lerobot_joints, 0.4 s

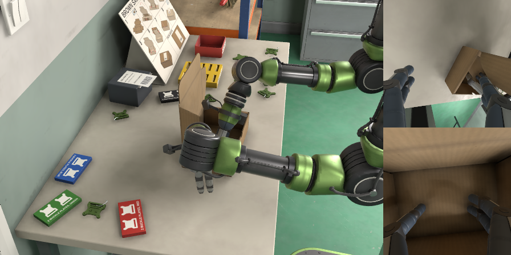R joints -17 -3 101 33 -74 101, 484 -56 21, 25 -4 -97, -4 -100 3, 80, tips 0 -50 146, 12 48 147, -12 46 147. L joints 9 1 102 64 -90 111, 489 129 99, 4 -43 -90, 33 -85 41, 126, tips 0 72 146, 12 -71 147, -12 -71 147. Torso joints 686. Base. Camera 278 985 868, 21 -77 -60, -97 -26 -1
{"right_j1.pos": -16.6, "right_j2.pos": -3.1, "right_j3.pos": 100.7, "right_j4.pos": 33.1, "right_j5.pos": -74.1, "right_j6.pos": 100.8, "right_grip.pos": 63, "right_thumb_x.pos": 0.0, "right_thumb_y.pos": -50.3, "right_thumb_z.pos": 145.8, "right_index_x.pos": 11.5, "right_index_y.pos": 47.9, "right_index_z.pos": 147.1, "right_middle_x.pos": -11.5, "right_middle_y.pos": 45.5, "right_middle_z.pos": 146.5, "left_j1.pos": 9.4, "left_j2.pos": 0.6, "left_j3.pos": 102.1, "left_j4.pos": 64.1, "left_j5.pos": -90.2, "left_j6.pos": 110.7, "left_grip.pos": 100, "left_thumb_x.pos": 0.0, "left_thumb_y.pos": 72.1, "left_thumb_z.pos": 146.0, "left_index_x.pos": 11.5, "left_index_y.pos": -70.7, "left_index_z.pos": 146.8, "left_middle_x.pos": -11.5, "left_middle_y.pos": -70.9, "left_middle_z.pos": 147.1, "t1.pos": 685.6, "forward.pos": 0.0, "left.pos": 0.0, "turn_left.pos": 0.0}

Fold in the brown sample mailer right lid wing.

{"right_j1.pos": -15.9, "right_j2.pos": -3.1, "right_j3.pos": 112.8, "right_j4.pos": 32.3, "right_j5.pos": -84.7, "right_j6.pos": 107.7, "right_grip.pos": 100, "right_thumb_x.pos": 0.0, "right_thumb_y.pos": -79.8, "right_thumb_z.pos": 143.7, "right_index_x.pos": 11.5, "right_index_y.pos": 73.5, "right_index_z.pos": 147.2, "right_middle_x.pos": -11.5, "right_middle_y.pos": 79.6, "right_middle_z.pos": 144.1, "left_j1.pos": 9.5, "left_j2.pos": 0.4, "left_j3.pos": 102.4, "left_j4.pos": 64.2, "left_j5.pos": -90.3, "left_j6.pos": 110.7, "left_grip.pos": 71, "left_thumb_x.pos": 0.0, "left_thumb_y.pos": 53.3, "left_thumb_z.pos": 146.0, "left_index_x.pos": 11.5, "left_index_y.pos": -50.0, "left_index_z.pos": 146.8, "left_middle_x.pos": -11.5, "left_middle_y.pos": -51.7, "left_middle_z.pos": 147.0, "t1.pos": 685.2, "forward.pos": 0.0, "left.pos": 0.0, "turn_left.pos": 0.0}
